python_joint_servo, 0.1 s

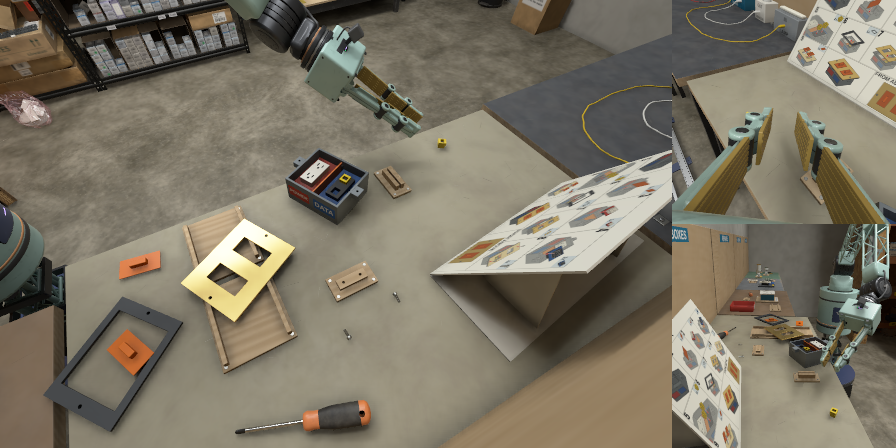R joints 10 55 88 -119 32 -39, 1106 -342 113, 63 -58 -52, -67 -74 1, 34. Torso joints 140. Base. Camera 689 -809 570, 25 52 -82, 89 -45 -1
arm.servo_j([0.169, 0.966, 1.535, -2.078, 0.560, -0.673])
arm.gripper.move(0.034)
torso.move(0.140)
base.move(0.000, 0.000, 0.000)

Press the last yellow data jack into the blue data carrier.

arm.servo_j([0.179, 1.015, 1.466, -2.273, 0.514, -0.567])
